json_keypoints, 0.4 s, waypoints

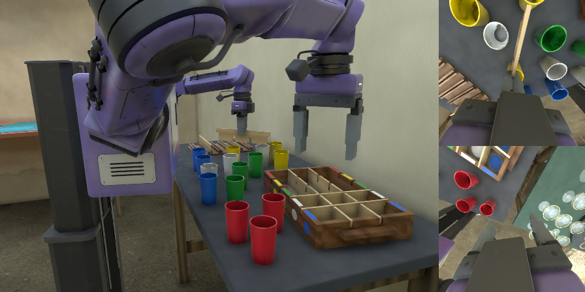R 399 -263 248, 0 0 -100, 74 -67 0, 75. L 359 412 144, 0 0 -100, -52 -85 0, 4. Base. Camera 183 -761 384, 7 97 -24, 100 -8 -3
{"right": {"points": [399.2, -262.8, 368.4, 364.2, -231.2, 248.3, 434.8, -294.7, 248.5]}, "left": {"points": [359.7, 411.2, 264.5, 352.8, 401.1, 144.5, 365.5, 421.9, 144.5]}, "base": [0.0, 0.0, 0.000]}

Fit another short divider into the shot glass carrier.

{"right": {"points": [399.4, -263.0, 368.3, 364.2, -231.3, 248.3, 434.8, -294.9, 248.4]}, "left": {"points": [436.6, 251.9, 264.9, 436.3, 241.5, 145.0, 438.5, 261.4, 144.9]}}
